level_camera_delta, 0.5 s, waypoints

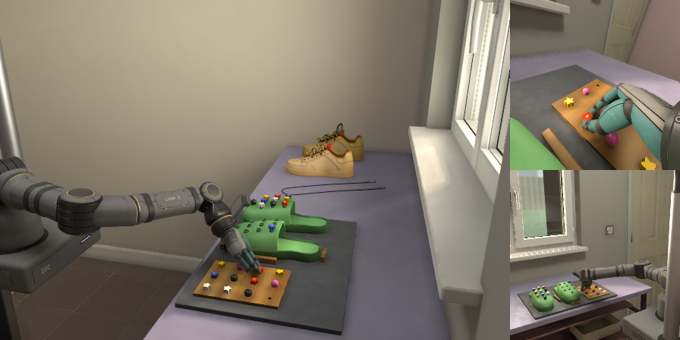R -2 585 949, 59 81 2, 4 0 -100, 5, tips 13 26 105, 13 51 106, 5 37 62. Base. Camera 617, 0 33 94, 100 1 0

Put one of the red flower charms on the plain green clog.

R501484501500499500495t501508497i502490496m500500495 B500500500
